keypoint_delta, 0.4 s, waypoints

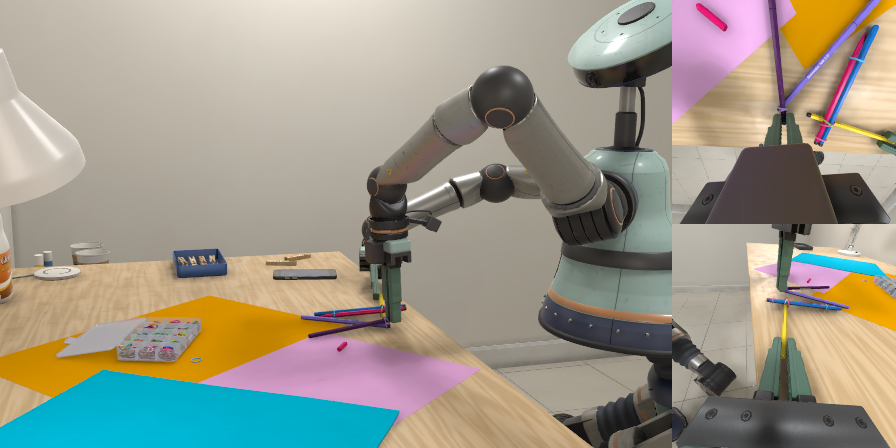R 90 404 1503, -1 39 -92, -100 1 1, 8. L 101 392 1318, 6 100 2, -40 1 92, 6. Camera 417, 0 17 98, 100 0 0

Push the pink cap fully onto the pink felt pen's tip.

R499500500493502501507502501 L502503501498500492493500504
